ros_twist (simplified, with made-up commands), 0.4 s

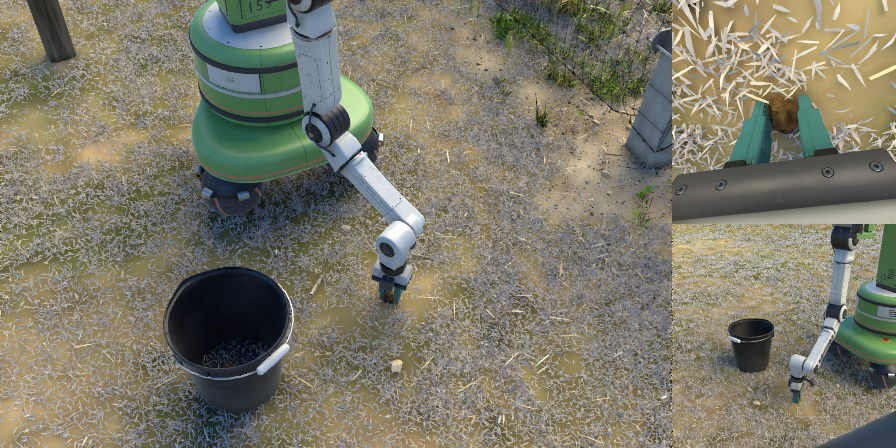R 615 76 14, 0 0 -100, 74 67 -1, 30. Camera 1576 -503 1534, -61 27 -74, 41 91 -1

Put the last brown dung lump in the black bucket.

twist: {linear: {x: 0.006, y: -0.050, z: 0.151}, angular: {x: 0.00, y: -0.01, z: -0.05}}
gripper: {position: 0.026}
